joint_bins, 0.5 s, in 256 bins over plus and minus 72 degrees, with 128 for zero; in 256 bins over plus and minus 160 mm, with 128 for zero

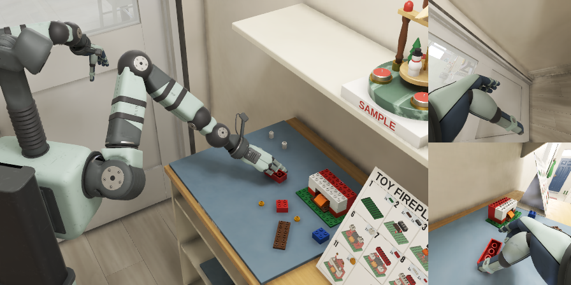R joints 136 -9 -47 129 8 12 114, 370 -549 69, 56 -37 -74, -54 -84 1, 50, tips 13 -4 104, 13 80 107, 5 37 63, -8 34 56. L joints 155 10 53 93 57 -26 -8, 516 59 234, 0 0 -100, -100 0 0, 81, tips 13 10 103, 18 -89 104, 3 -89 105, -11 -90 102. Torso joints 648. Base. Camera -806 -761 1063, 75 25 -61, 28 -96 -5

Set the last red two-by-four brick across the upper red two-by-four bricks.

125 129 130 127 129 130 132 158 128 128 128 128 128 128 128 128 128 128 128 128 128 128 128 128 128 128 128 255 128 128 128 128 128 128 128 128 128 128 128 128 128 128 128 128
